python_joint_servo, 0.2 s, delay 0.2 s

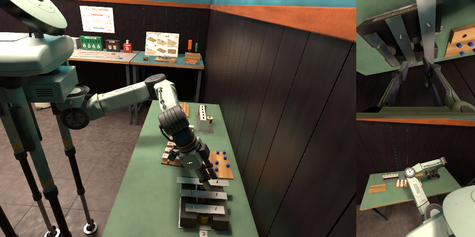R joints -10 107 82 100 -79 -87 -67, 711 -368 110, 49 -13 -86, 40 91 9, 34. Torso joints 617. Base. Camera 511 -833 607, 16 86 -49, 99 -15 6
arm.servo_j([-0.167, 1.866, 1.440, 1.741, -1.371, -1.523, -1.161])
arm.gripper.move(0.034)
torso.move(0.617)
base.move(0.000, 0.000, 0.000)

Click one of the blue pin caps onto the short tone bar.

arm.servo_j([-0.249, 1.860, 1.415, 1.759, -1.378, -1.466, -0.781])
torso.move(0.618)
